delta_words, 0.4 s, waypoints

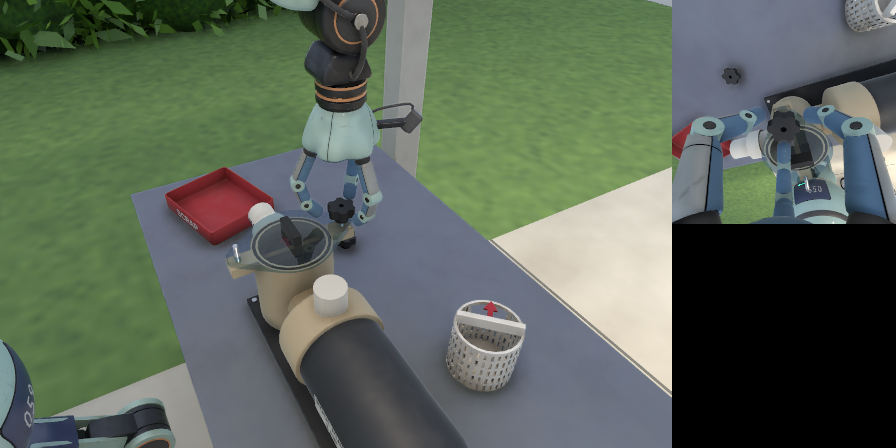R 0 399 534, -1 100 0, -34 -1 -94, 50, tips 0 -32 146, 29 17 146, -29 17 146. Base. Camera 1248, -1 63 78, 100 2 0

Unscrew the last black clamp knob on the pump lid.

R right 0 ccw 2 close 28t500516500i487493500m515492500 B500500500
